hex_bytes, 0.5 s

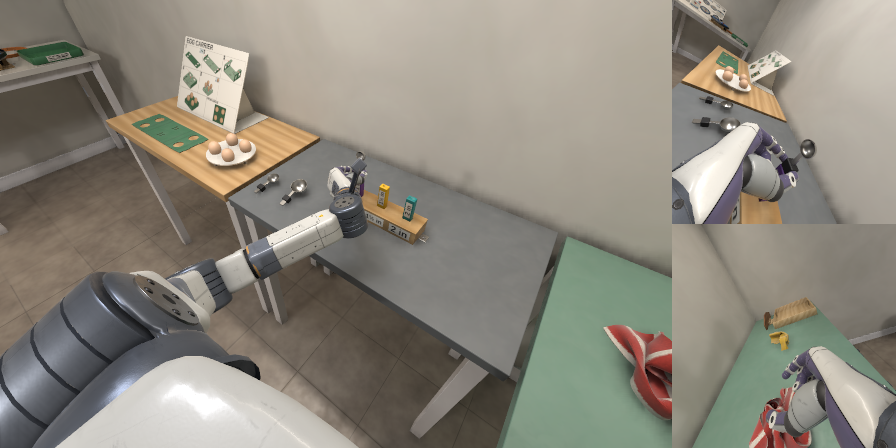R 552 354 55, 72 53 45, 53 -1 -85, 32, tips 15 14 124, 15 79 126, 7 44 74, -10 40 66, -21 40 60. L 61 462 660, 59 28 76, 79 1 -61, 7, tips 19 -33 124, 15 -63 125, 7 -45 63, -10 -43 56, -22 -42 51. Base. Head 40 45. Camera 586, 0 71 71, 100 0 0

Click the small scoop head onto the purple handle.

800800800800800800A9E8008008008008008008008008008008008008008008007BF80580C800800800FFF7FC8FF86D7C86FF87C800800800800800800800800800800800800800800
